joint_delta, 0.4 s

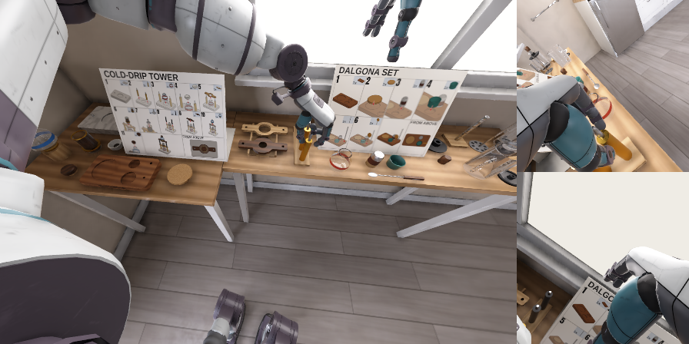R joints 118 38 -61 103 68 -88 40, 781 -78 383, -1 1 -100, 94 34 0, 119, tips 21 -14 152, 30 130 154, 6 130 155. L joints -42 144 58 105 124 -34 -40, 674 6 115, -1 0 -100, -6 100 0, 15, tips 22 -34 153, 23 -84 155, 9 -54 93. Torso joints 373. Base. Camera 221 25 550, 52 19 -83, 35 -94 0

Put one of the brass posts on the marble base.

Rt500500500i500500500m500500500 L500500500500500500500491t500493500i501507500m500501500 B500500500
